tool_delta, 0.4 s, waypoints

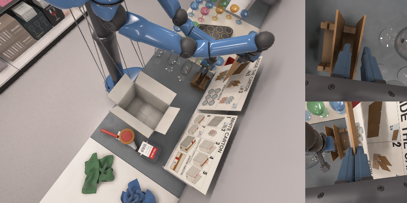R 560 674 497, 23 94 25, 84 -6 -54, 6. L 449 955 566, -16 96 -23, -84 -1 54, 22. Base. Camera 1105, 7 94 32, 100 -7 0

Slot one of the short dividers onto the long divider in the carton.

R500498499500500500494 L497500509501500499500 B500500500
